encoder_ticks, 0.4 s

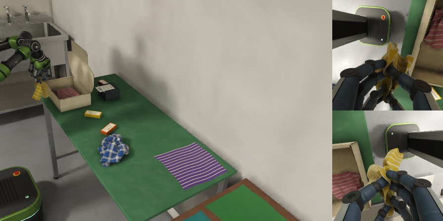R joints -27 -13 124 -9 -81 -151, 368 -65 217, -17 12 -98, -99 1 17, 0, tips 0 -6 144, 12 6 145, -12 4 147. L joints -37 -8 119 -13 -84 -142, 368 2 218, -17 -12 -98, 99 0 -17, 0, tips 0 6 145, 12 -10 145, -12 -7 147. Torso joints 842. Base. Camera -59 -1786 1071, 54 66 -52, 80 -59 9
1742,1900,3460,1950,1122,333,0,0,-6,144,12,6,145,-12,4,147,1629,1959,3406,1897,1097,435,0,0,6,145,12,-10,145,-12,-7,147,842,0,0,2048

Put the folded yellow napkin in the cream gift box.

1746,1890,3385,1961,1184,342,0,0,20,127,12,-13,135,-12,-21,133,1632,1949,3333,1908,1158,450,0,0,-22,128,12,9,136,-12,19,133,842,0,0,2048
